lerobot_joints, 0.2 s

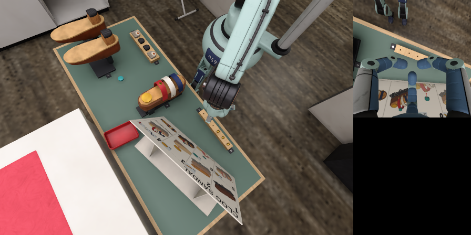R joints -18 30 105 9 57 -55, 383 169 152, -32 5 -95, 36 93 -7, 21, tips 0 -18 132, 16 10 132, -16 10 133. Torso joints 315. Base. Camera 708 186 746, -31 -18 -94, -65 75 7
{"j1.pos": -18.4, "j2.pos": 30.4, "j3.pos": 104.9, "j4.pos": 8.5, "j5.pos": 57.4, "j6.pos": -55.5, "grip.pos": 15, "thumb_x.pos": 0.0, "thumb_y.pos": -18.4, "thumb_z.pos": 132.4, "index_x.pos": 16.2, "index_y.pos": 9.7, "index_z.pos": 132.4, "middle_x.pos": -16.1, "middle_y.pos": 9.6, "middle_z.pos": 133.0, "t1.pos": 315.0, "forward.pos": 0.0, "left.pos": 0.0, "turn_left.pos": 0.0}

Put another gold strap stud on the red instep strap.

{"j1.pos": -25.1, "j2.pos": 32.7, "j3.pos": 108.8, "j4.pos": 3.1, "j5.pos": 42.3, "j6.pos": -60.7, "grip.pos": 15, "thumb_x.pos": 0.0, "thumb_y.pos": -18.8, "thumb_z.pos": 132.9, "index_x.pos": 16.1, "index_y.pos": 9.5, "index_z.pos": 132.4, "middle_x.pos": -16.4, "middle_y.pos": 9.7, "middle_z.pos": 132.9, "t1.pos": 315.0, "forward.pos": 0.1, "left.pos": 0.2, "turn_left.pos": 0.0}
